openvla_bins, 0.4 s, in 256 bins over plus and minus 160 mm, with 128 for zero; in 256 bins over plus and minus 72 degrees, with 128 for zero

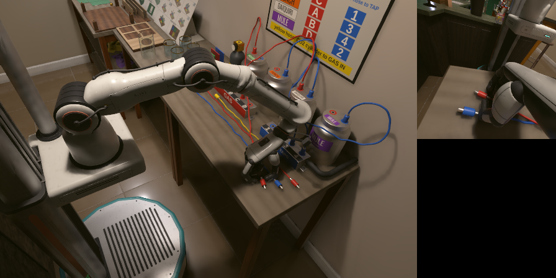R 200 167 1049, 5 89 45, -98 13 -15, 13, tips 24 42 154, 25 91 156, 9 62 105, -14 57 94, -31 56 84. Base. Camera 866, 2 -69 -72

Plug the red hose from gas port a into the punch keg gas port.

128 129 127 128 128 128 25 128 129 128 128 127 128 128 128 128 128 128 128 128 128 128 128 128 128
